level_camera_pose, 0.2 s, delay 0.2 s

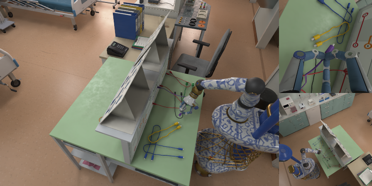R 308 1063 735, -44 82 -36, -87 -29 40, 0, tips 0 -9 132, 7 2 129, -5 6 133. Base. Camera 1185, 0 75 66, 100 0 0
R577766434456582464413471540000t500500500i500500500m500500500 B500500500

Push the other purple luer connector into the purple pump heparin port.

R570766442444581482434470569000t500512491i488495491m517487483
